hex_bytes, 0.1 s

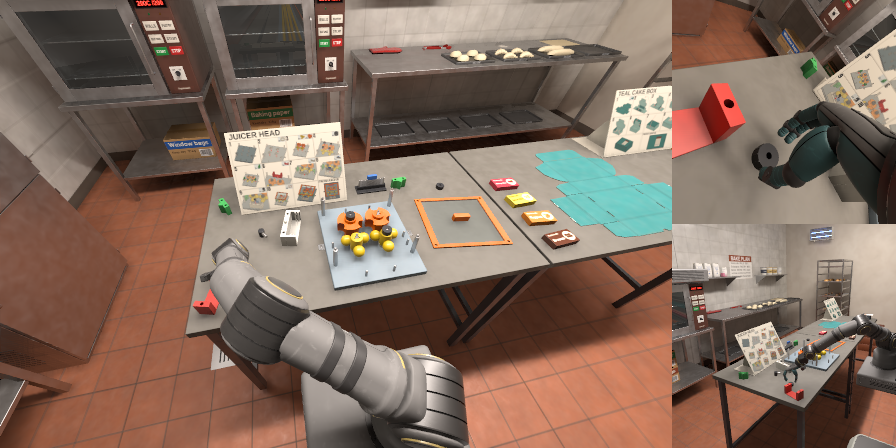R -294 675 450, 0 100 0, -37 0 93, 44, tips 13 11 104, 18 67 105, 4 68 105. Base. Head -12 47. Camera 713, 0 73 68, 100 0 0

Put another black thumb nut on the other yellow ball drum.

8017FD82A80080080077B7FD81C7FE8007E78018007EC800800800800800800
